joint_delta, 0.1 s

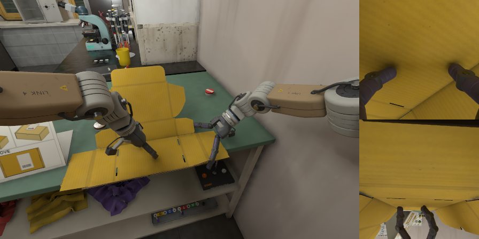R joints 96 29 -122 59 -24 54 -34, 519 -166 5, -4 74 -67, -100 -4 1, 126, tips 0 -102 126, 0 102 128. L joints 112 -4 -128 68 -39 22 32, 523 13 19, 20 -27 -94, 79 61 0, 63, tips 0 44 146, 0 -36 146. Torso joints 381. Base. Head -12 38. Camera 119 -20 463, 77 -16 -62, -21 -98 0

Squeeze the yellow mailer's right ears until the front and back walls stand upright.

R499485516521496468515500t500500501i500498501 L493496498498502495502506t500496500i500491501 B500500500
